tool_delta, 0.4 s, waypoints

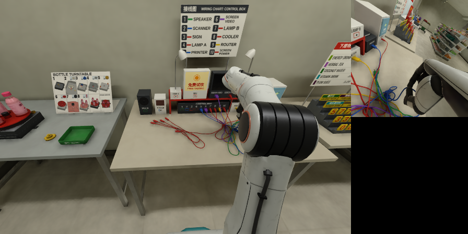R 400 483 613, 1 100 7, 99 0 -11, 0, tips 25 57 155, 27 73 157, 10 64 89, -14 61 79, -31 60 72. Base. Head -3 37. Camera 622, 0 60 80, 100 0 0

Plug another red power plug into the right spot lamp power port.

R500505493500500500500t500510495i502490495m500500500r499500500l501500500 B500500500
